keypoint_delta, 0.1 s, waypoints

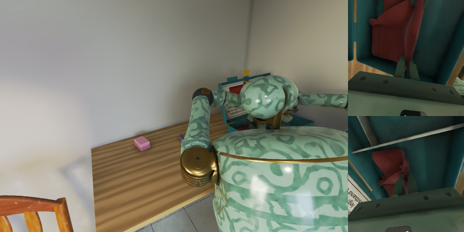R 513 492 860, -23 94 27, 43 34 -84, 9. L 396 492 798, 4 92 39, 42 34 -84, 8. Base. Camera 544, -3 40 92, 100 8 0

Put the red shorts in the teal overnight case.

R502507494506504492502500500 L503505492500500500504504492 B500500499
